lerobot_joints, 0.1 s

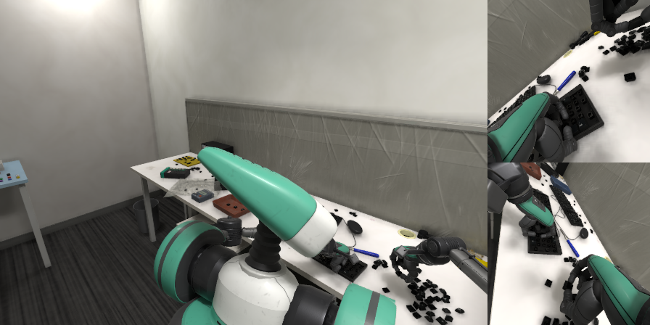R joints 115 77 -93 113 93 -55 -2, 549 -256 86, 1 0 -100, 80 60 1, 4, tips 17 33 107, 19 59 107, 7 44 65, -10 42 58, -22 41 52. L joints 86 19 -79 103 29 -80 69, 569 -72 11, 14 -5 -99, -97 22 -15, 5, tips 16 -33 101, 18 -64 107, 6 -43 74, -10 -40 66, -21 -39 59. Torso joints 108. Base. Camera -265 -215 702, 78 54 -33, 57 -82 -1
{"right_j1.pos": 115.1, "right_j2.pos": 77.4, "right_j3.pos": -93.2, "right_j4.pos": 113.2, "right_j5.pos": 93.3, "right_j6.pos": -54.7, "right_j7.pos": -1.6, "right_grip.pos": 4, "right_thumb_x.pos": 17.1, "right_thumb_y.pos": 33.3, "right_thumb_z.pos": 106.6, "right_index_x.pos": 18.5, "right_index_y.pos": 59.4, "right_index_z.pos": 107.4, "right_middle_x.pos": 6.8, "right_middle_y.pos": 44.3, "right_middle_z.pos": 64.8, "right_ring_x.pos": -10.3, "right_ring_y.pos": 42.3, "right_ring_z.pos": 57.7, "right_little_x.pos": -21.7, "right_little_y.pos": 41.0, "right_little_z.pos": 52.4, "left_j1.pos": 86.3, "left_j2.pos": 19.5, "left_j3.pos": -78.9, "left_j4.pos": 103.5, "left_j5.pos": 28.6, "left_j6.pos": -79.8, "left_j7.pos": 69.1, "left_grip.pos": 6, "left_thumb_x.pos": 16.3, "left_thumb_y.pos": -33.4, "left_thumb_z.pos": 100.8, "left_index_x.pos": 17.6, "left_index_y.pos": -64.4, "left_index_z.pos": 107.4, "left_middle_x.pos": 6.1, "left_middle_y.pos": -43.3, "left_middle_z.pos": 74.3, "left_ring_x.pos": -9.5, "left_ring_y.pos": -40.1, "left_ring_z.pos": 65.8, "left_little_x.pos": -21.3, "left_little_y.pos": -39.3, "left_little_z.pos": 59.2, "t1.pos": 107.8, "forward.pos": 0.0, "left.pos": 0.0, "turn_left.pos": 0.0}

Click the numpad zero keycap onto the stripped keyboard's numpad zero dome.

{"right_j1.pos": 115.2, "right_j2.pos": 77.0, "right_j3.pos": -93.1, "right_j4.pos": 112.6, "right_j5.pos": 93.6, "right_j6.pos": -54.9, "right_j7.pos": -1.9, "right_grip.pos": 0, "right_thumb_x.pos": 17.4, "right_thumb_y.pos": 36.5, "right_thumb_z.pos": 105.4, "right_index_x.pos": 18.5, "right_index_y.pos": 55.8, "right_index_z.pos": 105.7, "right_middle_x.pos": 6.8, "right_middle_y.pos": 44.3, "right_middle_z.pos": 64.7, "right_ring_x.pos": -10.4, "right_ring_y.pos": 42.5, "right_ring_z.pos": 57.5, "right_little_x.pos": -21.2, "right_little_y.pos": 40.6, "right_little_z.pos": 52.7, "left_j1.pos": 85.6, "left_j2.pos": 19.4, "left_j3.pos": -79.9, "left_j4.pos": 102.4, "left_j5.pos": 27.6, "left_j6.pos": -78.8, "left_j7.pos": 69.4, "left_grip.pos": 11, "left_thumb_x.pos": 18.4, "left_thumb_y.pos": -27.9, "left_thumb_z.pos": 107.3, "left_index_x.pos": 17.1, "left_index_y.pos": -64.2, "left_index_z.pos": 107.2, "left_middle_x.pos": 5.7, "left_middle_y.pos": -43.5, "left_middle_z.pos": 73.8, "left_ring_x.pos": -9.6, "left_ring_y.pos": -40.2, "left_ring_z.pos": 65.6, "left_little_x.pos": -21.0, "left_little_y.pos": -39.1, "left_little_z.pos": 58.7, "t1.pos": 106.4, "forward.pos": 0.2, "left.pos": 0.0, "turn_left.pos": 0.0}
